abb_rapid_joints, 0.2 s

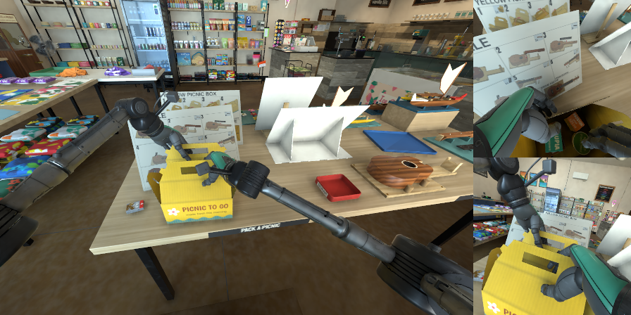R joints 47 31 -53 111 14 -55 72, 542 25 167, 31 50 -81, 93 0 36, 30, tips 16 21 126, 21 68 126, 4 64 125, -12 64 122, -28 66 110. L joints 76 24 -53 61 72 -76 42, 627 82 180, -31 -50 -81, -93 1 35, 19, tips 15 -30 124, 21 -64 125, 4 -64 125, -12 -65 122, -28 -67 109. Torso joints 240. Base. Camera 122 -12 532, 80 -11 -59, -13 -99 1
T_ROB_R: MoveAbsJ [47.2,30.6,-53.2,111.4,14.1,-55.4,72.1], vmax, fine, tool0;
T_ROB_R: g_MoveTo 30.3;
T_ROB_R: Set_thumb [15.5,21.0,126.0];
T_ROB_R: Set_index [21.1,68.3,126.2];
T_ROB_R: Set_middle [3.9,64.4,125.0];
T_ROB_R: Set_ring [-12.3,64.5,122.0];
T_ROB_R: Set_little [-28.0,66.4,109.6];
T_ROB_L: MoveAbsJ [76.0,23.9,-53.0,61.4,71.8,-76.2,42.0], vmax, fine, tool0;
T_ROB_L: g_MoveTo 19.2;
T_ROB_L: Set_thumb [14.9,-29.8,124.3];
T_ROB_L: Set_index [21.2,-64.1,125.4];
T_ROB_L: Set_middle [4.3,-64.0,125.0];
T_ROB_L: Set_ring [-12.4,-65.3,121.6];
T_ROB_L: Set_little [-27.7,-67.3,109.1];
Set_torso [239.6];
Set_base [0.0,0.0,0.0];

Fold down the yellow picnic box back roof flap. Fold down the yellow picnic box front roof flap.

T_ROB_R: MoveAbsJ [47.4,28.3,-53.8,106.5,12.5,-54.3,71.9], vmax, fine, tool0;
T_ROB_R: g_MoveTo 27.2;
T_ROB_R: Set_thumb [13.5,24.0,125.0];
T_ROB_R: Set_index [21.1,66.3,125.2];
T_ROB_R: Set_middle [3.9,64.6,125.0];
T_ROB_R: Set_ring [-12.3,64.6,121.9];
T_ROB_R: Set_little [-27.9,66.5,109.6];
T_ROB_L: MoveAbsJ [76.1,23.8,-53.0,61.1,71.9,-76.2,41.8], vmax, fine, tool0;
T_ROB_L: g_MoveTo 19.3;
T_ROB_L: Set_thumb [14.9,-29.5,124.3];
T_ROB_L: Set_index [21.3,-64.1,125.3];
T_ROB_L: Set_ring [-12.4,-64.9,121.5];
T_ROB_L: Set_little [-27.7,-67.2,109.1];
Set_base [0.0,-0.1,0.0];
